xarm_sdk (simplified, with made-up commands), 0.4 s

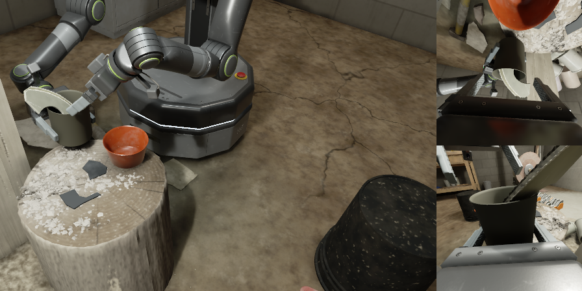R 573 43 363, 17 97 -17, 99 -17 0, 94. L 555 86 468, 24 -65 -72, 94 34 0, 110. Camera 1027 672 989, -67 -32 -67, -52 85 11
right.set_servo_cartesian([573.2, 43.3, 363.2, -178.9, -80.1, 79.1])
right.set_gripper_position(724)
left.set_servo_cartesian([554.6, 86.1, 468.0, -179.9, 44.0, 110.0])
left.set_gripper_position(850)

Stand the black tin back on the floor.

right.set_servo_cartesian([573.3, 43.1, 363.5, -179.7, -80.1, 79.8])
right.set_gripper_position(679)
left.set_servo_cartesian([564.9, 56.9, 433.6, -179.8, 43.9, 110.1])
